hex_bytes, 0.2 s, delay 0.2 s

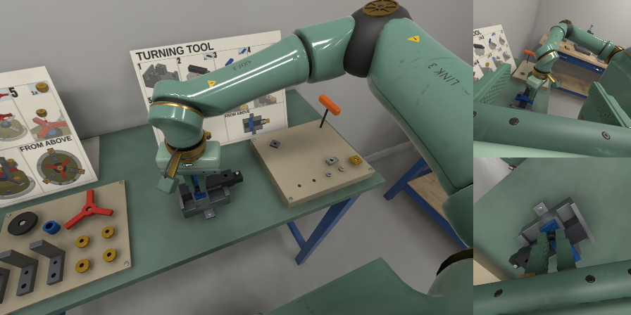R -86 414 266, 0 100 0, -100 0 -2, 12. L -334 133 154, 91 7 41, 41 -12 -90, 110. Base. Head -21 50. Camera 488, 0 76 64, 100 0 0

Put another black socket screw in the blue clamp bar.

805802832800800800FFF800800800800800800000800800800800800
